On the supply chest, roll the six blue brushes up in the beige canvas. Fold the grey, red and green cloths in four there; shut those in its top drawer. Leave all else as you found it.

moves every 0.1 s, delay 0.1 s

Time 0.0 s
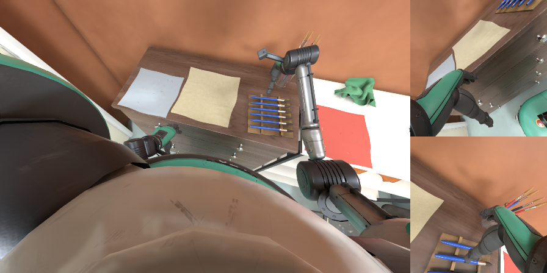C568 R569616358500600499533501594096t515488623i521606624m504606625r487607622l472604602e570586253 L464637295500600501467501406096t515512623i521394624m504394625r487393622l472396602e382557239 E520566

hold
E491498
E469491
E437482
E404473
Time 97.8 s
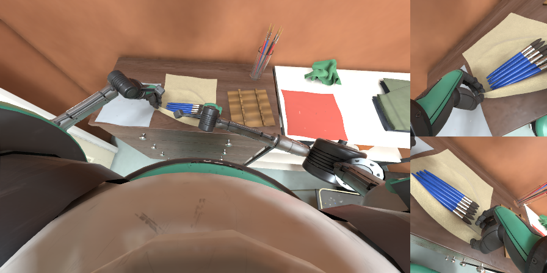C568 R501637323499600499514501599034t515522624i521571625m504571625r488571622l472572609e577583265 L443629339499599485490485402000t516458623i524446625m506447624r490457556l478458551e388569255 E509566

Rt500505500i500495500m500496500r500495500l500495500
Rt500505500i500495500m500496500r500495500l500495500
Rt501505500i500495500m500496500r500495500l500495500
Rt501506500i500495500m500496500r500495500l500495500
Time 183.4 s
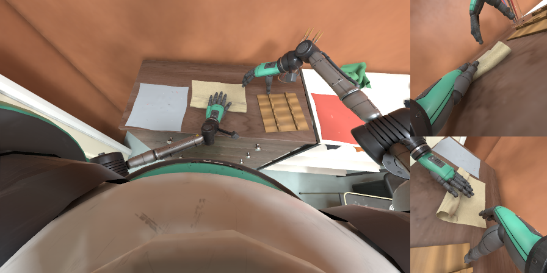C568 R557626359501600499408502540096t515488623i521606624m504606626r487607622l472604602e595564273 L516650340513590541480543412030t556396574i527356596m504346602r482355597l460377585e431596259 E509566

L501501505
L501500504
L501501504
L501501504
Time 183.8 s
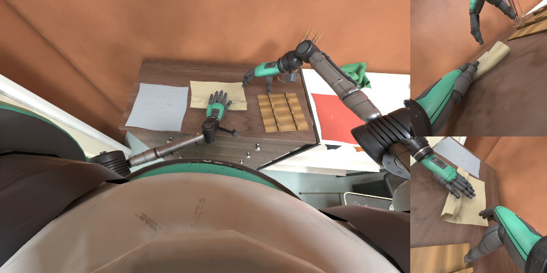C568 R557626359501600499408502540096t515488623i521606624m504606626r487607622l472604602e595564273 L516650342513590542480543412030t556396574i527356596m504346602r482355597l460377585e432596260 E509566

L500501504
L500501504
L501500504
L501501504
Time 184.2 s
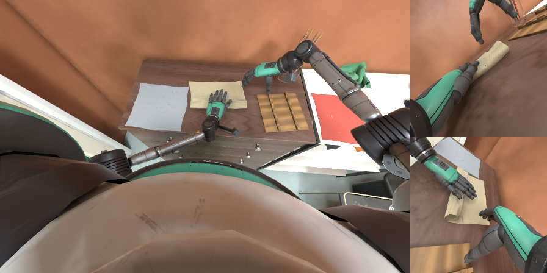C568 R557626359501600499408502540096t515488623i521606624m504606626r487607622l472604602e595564273 L517650343513590542480543412030t556396574i527356596m504346602r482355597l460377585e433596261 E509566

L501501504
L501500504
L501501504
L501501503
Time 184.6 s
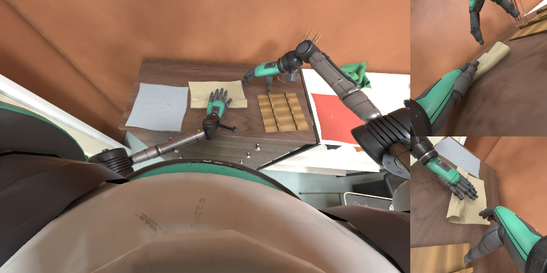C568 R557626359501600499408502540096t515488623i521606624m504606626r487607622l472604602e595564273 L517650345513590541480543412030t556396574i527356596m504346602r482355597l460377585e434595262 E509566

hold
Lt499501502
hold
hold
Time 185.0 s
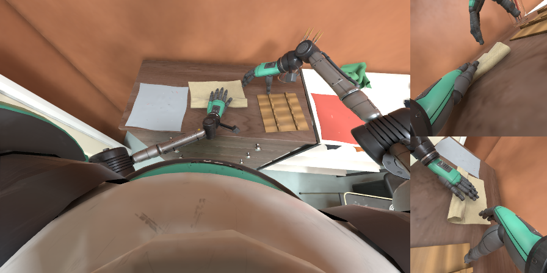C568 R557626359501600499408502540096t515488623i521606624m504606626r487607622l472604602e595564273 L517650346513590542480543412030t555396574i527356596m504346602r482355597l460377585e434595262 E509566

hold
hold
Lt500500501
hold
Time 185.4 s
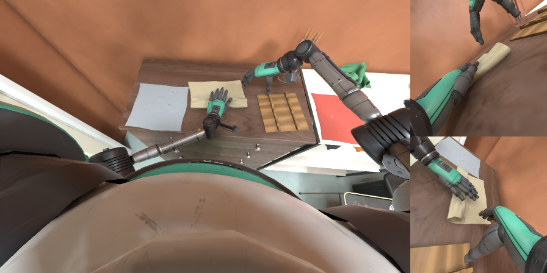C568 R557626359501600499408502540096t515488623i521606624m504606626r487607622l472604602e595564273 L517650346513590542480543412030t555396575i527356596m504346602r482355597l460377585e434595262 E509566

L500499500
L500495500t501501501
L500492500t501501500
L500490500t500500499
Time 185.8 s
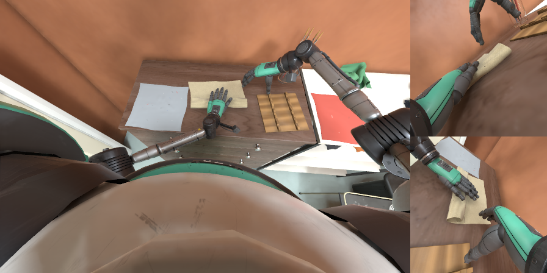C568 R557626359501600499408502540096t515488623i521606624m504606626r487607622l472604602e595564272 L517649346512590541480543412030t555396575i527356596m504346602r482355597l460377585e434595262 E509566

L500492498500498500500
L501494495500496500500
L501497491499495500500
L501498488499494500500
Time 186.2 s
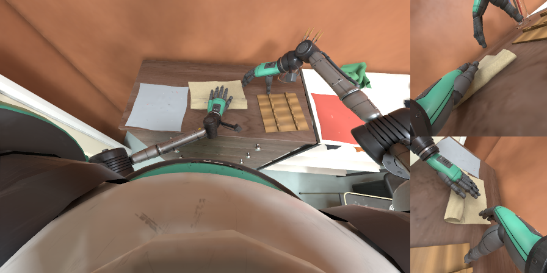C568 R557626359501600499408502540096t515488623i521606624m504606626r487607622l472604602e595564272 L517646345511590541483543411030t555396574i527356596m504346602r482355597l460377585e434596261 E509566

L502498485500494500500
L502498484500494500500
L502499484499495500500
L502499485499495500500
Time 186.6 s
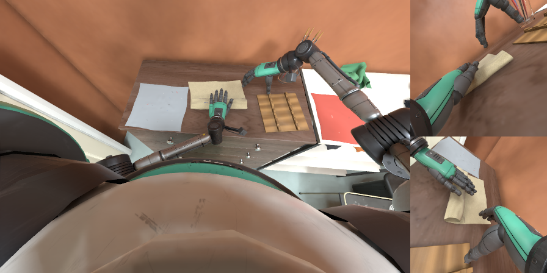C568 R557626359501600499408502540096t515488623i521606624m504606626r487607622l472604602e595564272 L518645339508591542491542410030t555396574i527356596m504346602r482355597l460377585e437597257 E509566

L501499487500494500500
L501500490500494500500
L501501493500495500500
L501504497
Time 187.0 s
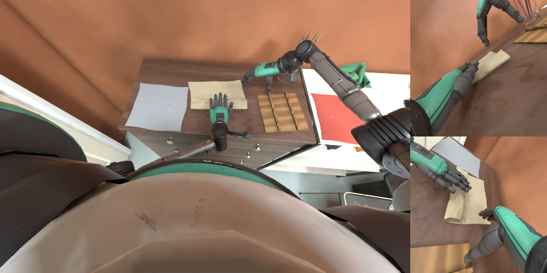C568 R557626359501600499408502540096t515488623i521606624m504606626r487607622l472604602e595564272 L518645333505591542499542409030t555396574i527356596m504346602r482355597l460377585e439598253 E509566

L500507499e501500503
L500508500
L499507500499500500500
hold
